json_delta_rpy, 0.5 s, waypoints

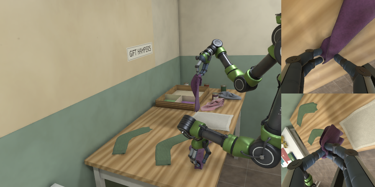R 560 -414 1152, 20 41 -89, -39 -80 -46, 0, tips 0 -14 142, 12 0 144, -12 -1 146. L 430 61 809, 0 1 -100, -66 -75 -1, 26, tips 0 22 145, 12 -22 146, -12 -19 147. Base. Camera 163 1040 1500, 49 -82 -29, -87 -49 -8

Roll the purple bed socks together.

{"right": {"position": {"x": 0.0, "y": -0.1, "z": 0.0}, "rotation": {"roll": 0.2, "pitch": -0.1, "yaw": 0.4}, "thumb": {"thumb_x": 0.0, "thumb_y": 17.4, "thumb_z": -7.9}, "index": {"index_x": 0.0, "index_y": -14.0, "index_z": -7.9}, "middle": {"middle_x": 0.0, "middle_y": -16.7, "middle_z": -10.1}}, "left": {"position": {"x": 0.4, "y": 0.1, "z": 0.7}, "rotation": {"roll": -0.1, "pitch": -0.1, "yaw": 0.4}, "grip": 0.08, "thumb": {"thumb_x": 0.0, "thumb_y": -8.0, "thumb_z": 0.6}, "index": {"index_x": 0.0, "index_y": 7.9, "index_z": 0.6}, "middle": {"middle_x": 0.0, "middle_y": 9.3, "middle_z": 0.0}}, "base": {"forward": -0.2, "left": 0.4, "turn_left": 0.0}}
